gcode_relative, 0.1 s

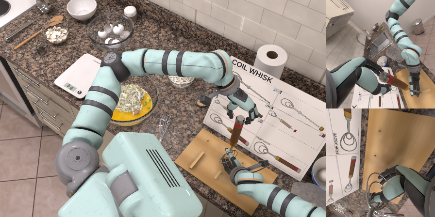R 451 7 83, 56 82 -11, -6 -10 -99, 41, tips 15 14 105, 19 72 106, 4 64 107. L 448 -4 333, 0 1 -100, -29 96 1, 34, tips 13 -16 105, 18 -62 106, 4 -63 105. Base. Camera -136 -193 1197, 45 37 -81, 61 -79 -2

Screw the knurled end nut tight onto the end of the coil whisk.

T1 G91 G1 X0.0 Y-0.4 Z0.0 A0.0 B0.0 C0.0 S26.6
T2 G91 G1 X-0.1 Y-0.5 Z0.2 A0.0 B-0.1 C11.8 S33.9
